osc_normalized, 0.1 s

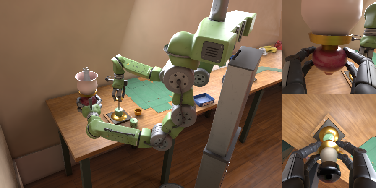R 569 -77 161, 0 0 -100, 32 -95 0, 35, tips 19 -25 145, 18 26 146, -18 25 146, -18 -26 146. L 594 173 263, 78 -63 0, -63 -78 0, 71, tips 19 45 147, 18 -43 146, -18 -41 147, -18 43 147. Base. Camera -195 954 972, 43 -74 -52, -85 -53 5

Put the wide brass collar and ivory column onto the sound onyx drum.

[0.000, 0.000, -0.013, 0.000, 0.000, 0.000, 0.68, 0.000, 0.000, 0.000, 0.000, 0.000, 0.000, 0.000, 0.000, 0.000, 0.000, 0.000, 0.000, 0.000, 0.000, 0.000, 0.000, 0.000, 0.000, 0.10, 0.000, 0.000, 0.000, 0.000, 0.000, 0.000, 0.000, 0.000, 0.000, 0.000, 0.000, 0.000, 0.000, 0.000, 0.000]
